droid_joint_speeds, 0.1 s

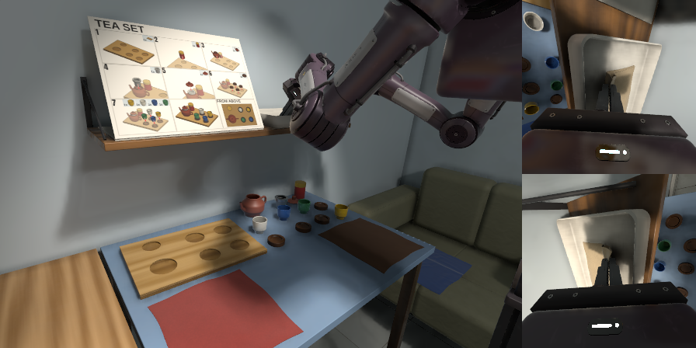R joints 19 11 -9 104 -31 -77 -48, 629 -175 391, 67 1 -74, -74 -1 -67, 2. L joints 35 11 -40 94 -22 -81 -27, 627 20 392, 67 0 -74, 74 0 67, 2. Torso joints 930. Base. Camera -109 695 502, 74 -59 -31, -61 -79 5

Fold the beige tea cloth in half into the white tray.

[-0.01, -0.09, 0.10, 0.02, -0.08, -0.08, -0.04, 1.00, -0.04, -0.05, 0.08, 0.03, -0.05, -0.08, -0.04, 1.00, 0.000, 0.000, 0.000, 0.00]
